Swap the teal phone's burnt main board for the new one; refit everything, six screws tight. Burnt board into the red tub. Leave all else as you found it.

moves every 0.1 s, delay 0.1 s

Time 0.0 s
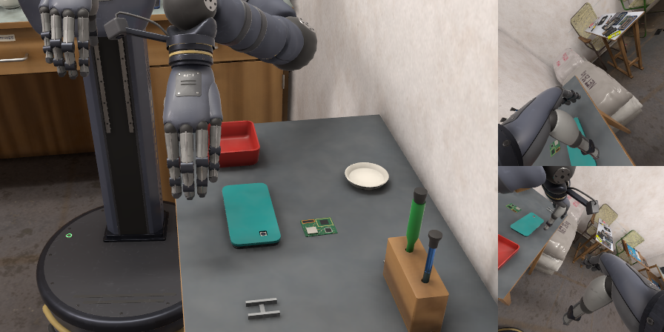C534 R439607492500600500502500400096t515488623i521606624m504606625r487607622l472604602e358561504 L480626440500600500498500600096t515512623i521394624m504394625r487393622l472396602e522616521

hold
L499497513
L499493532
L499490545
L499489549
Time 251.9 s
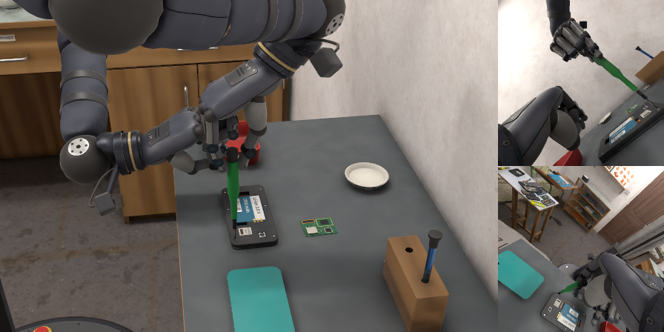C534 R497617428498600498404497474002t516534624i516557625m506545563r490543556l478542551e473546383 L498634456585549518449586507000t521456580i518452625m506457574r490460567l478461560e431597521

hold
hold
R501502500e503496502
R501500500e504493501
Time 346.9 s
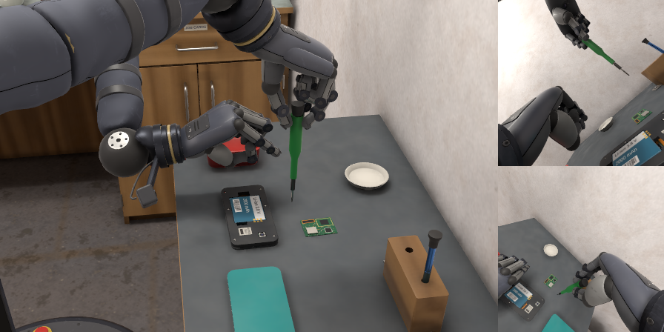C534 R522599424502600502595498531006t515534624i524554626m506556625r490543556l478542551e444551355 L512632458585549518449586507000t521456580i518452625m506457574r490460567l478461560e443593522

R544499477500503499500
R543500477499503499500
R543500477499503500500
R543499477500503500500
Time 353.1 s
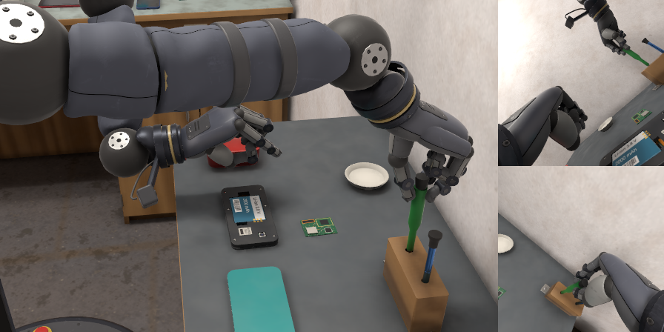C534 R554613407502600501597498524007t515533624i524553626m506556625r490543556l478542551e457554367 L512632458585549518449586507000t521456580i518452625m506457574r490460567l478461560e443593521

R499505500
hold
hold
R500503500
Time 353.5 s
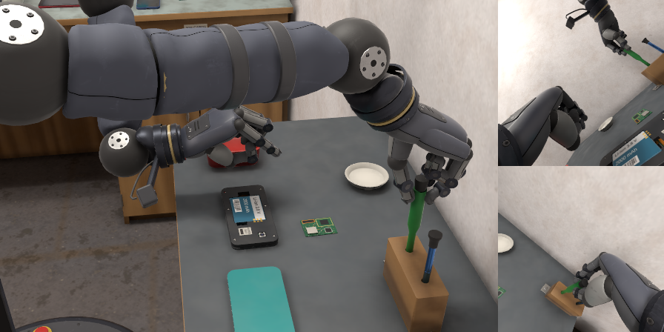C534 R553614407502600501597497524007t515533624i524553626m506556625r490543556l478542551e457554367 L512632458585549518449586507000t521456580i518452625m506457574r490460567l478461560e443593521

hold
hold
R499499500
R499496500
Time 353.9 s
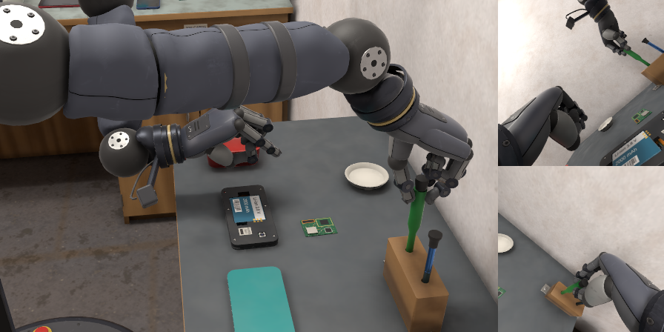C534 R553614407502600501597498524007t515533624i524553626m506556625r490543556l478542551e457554367 L512632458585549518449586507000t521456580i518452625m506457574r490460567l478461560e443593521

hold
R500498500
R500499500
Rt503514496
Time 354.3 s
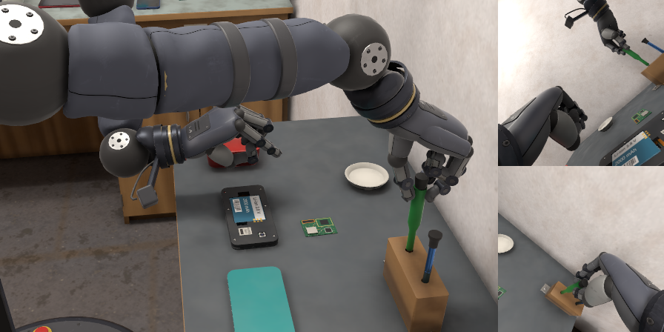C534 R553613407502600501597498524007t515533624i524553626m506556625r490543556l478542551e457554367 L512632458585549518449586507000t521456580i518452625m506457574r490460567l478461560e443593521

hold
hold
R500500501
R499501501
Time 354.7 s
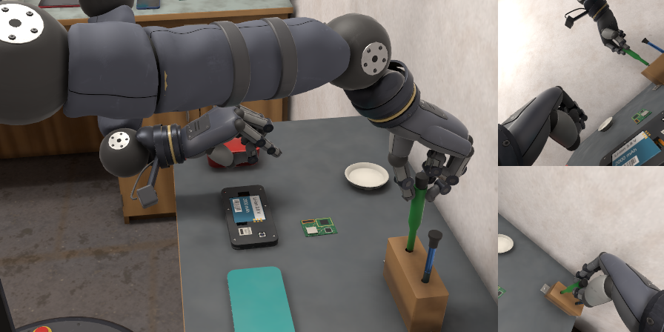C534 R553613407502600501597498524007t515533624i524553626m506556625r490543556l478542551e457554367 L512632458585549518449586507000t521456580i518452625m506457574r490460567l478461560e443593521

R499503501
R500504500
R500504500
R500503500
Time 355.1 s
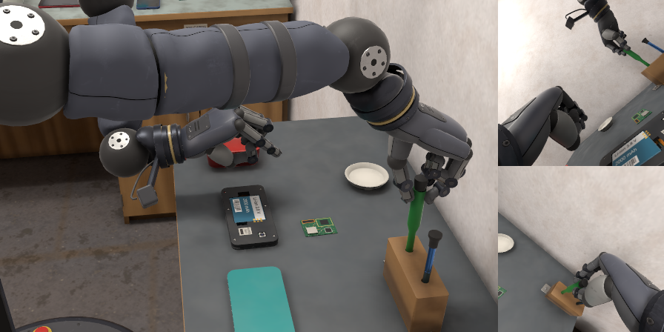C534 R553615407502600501597498524007t515533624i524553626m506556625r490543556l478542551e457554367 L512632458585549518449586507000t521456580i518452625m506457574r490460567l478461560e443593521

hold
hold
hold
R500503500
R500507500
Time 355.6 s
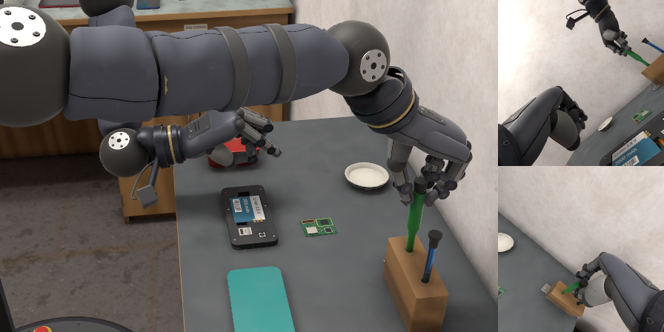C534 R553615407502600501597498524007t515533624i524553626m506556625r490543556l478542551e457555367 L512632458585549518449586507000t521456580i518452625m506457574r490460567l478461560e443593521

R499509501
R500507501
R500504500
hold
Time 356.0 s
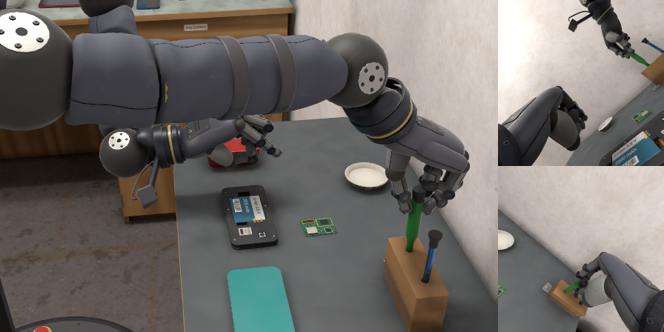C534 R553618407502600501597498524007t515533624i524553626m506556625r490543556l478542551e457556368 L512632458585549518449586507000t521456580i518452625m506457574r490460567l478461560e443593521

hold
Rt502511497i499493497m500496498
Rt501504499i500498499m500499499
Rt500499500i500501500m500501500
Rt500498500i499502500m500502500
